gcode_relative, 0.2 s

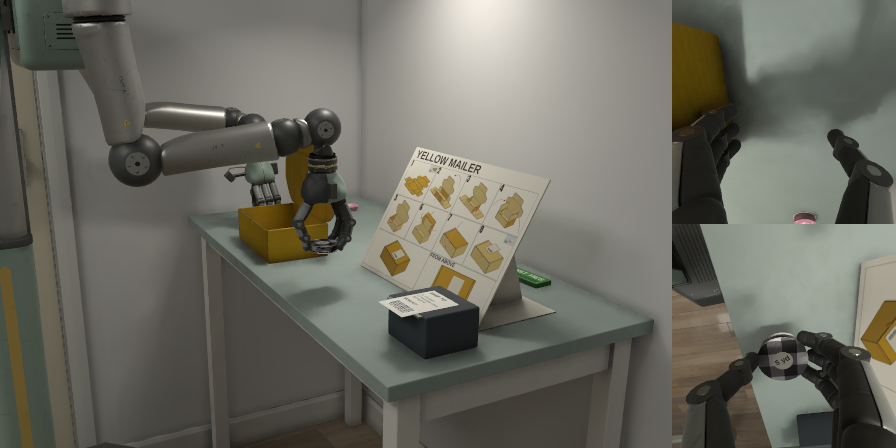R 470 -332 105, 1 0 -100, 99 -11 1, 53, tips 0 -37 145, 23 23 147, 0 34 147, -23 26 147. L 557 175 41, 8 -5 -100, 10 99 -4, 103, tips 0 61 145, 23 -60 147, 0 -60 147, -23 -59 147. Base. Camera -198 -1561 526, 48 84 -27, 87 -49 0

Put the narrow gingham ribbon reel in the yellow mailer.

T1 G91 G1 X0.4 Y6.9 Z14.2 A0.0 B0.0 C0.0 S38.6
T2 G91 G1 X0.0 Y-21.1 Z0.2 A0.0 B0.0 C-0.4 S103.6
